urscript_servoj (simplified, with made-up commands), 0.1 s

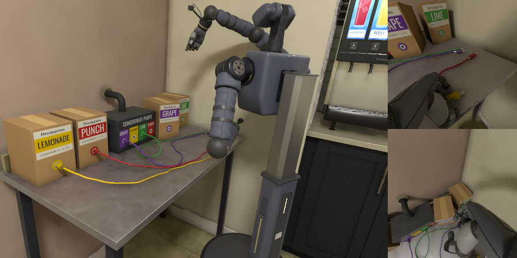R joints 126 -9 -83 70 97 -85 118, 455 228 543, -8 54 -84, 89 -34 -30, 16, tips 16 25 106, 17 68 108, 6 43 74, -10 40 66, -22 39 60. L joints -21 21 -49 122 -32 -58 85, 289 13 0, 12 -45 -88, -96 -27 0, 5, tips 17 -32 106, 18 -60 107, 6 -44 68, -10 -40 60, -21 -40 54. Torso joints 869. Base. Camera -729 903 523, 80 -52 -30, -52 -85 8
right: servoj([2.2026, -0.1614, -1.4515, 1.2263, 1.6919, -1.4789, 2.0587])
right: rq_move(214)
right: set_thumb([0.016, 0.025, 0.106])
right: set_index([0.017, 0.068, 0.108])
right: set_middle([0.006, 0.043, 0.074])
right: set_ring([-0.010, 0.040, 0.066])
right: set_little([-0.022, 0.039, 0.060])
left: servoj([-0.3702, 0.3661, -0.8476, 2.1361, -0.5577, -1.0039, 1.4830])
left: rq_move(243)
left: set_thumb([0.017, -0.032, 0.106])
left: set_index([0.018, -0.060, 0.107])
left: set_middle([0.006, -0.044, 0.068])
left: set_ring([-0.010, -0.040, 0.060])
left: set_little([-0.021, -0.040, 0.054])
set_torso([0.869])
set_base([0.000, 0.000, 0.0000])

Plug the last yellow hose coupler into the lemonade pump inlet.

right: servoj([2.2020, -0.1597, -1.4519, 1.2304, 1.6913, -1.4780, 2.0609])
right: rq_move(215)
right: set_index([0.017, 0.069, 0.107])
right: set_middle([0.006, 0.044, 0.074])
right: set_little([-0.021, 0.039, 0.059])
left: servoj([-0.3706, 0.3553, -0.8517, 2.1816, -0.5730, -1.0630, 1.4857])
left: rq_move(255)
left: set_thumb([0.021, -0.054, 0.093])
left: set_index([0.023, -0.039, 0.094])
left: set_middle([0.006, -0.044, 0.065])
left: set_ring([-0.010, -0.040, 0.058])
left: set_little([-0.021, -0.041, 0.052])
set_base([0.000, 0.000, 0.0001])
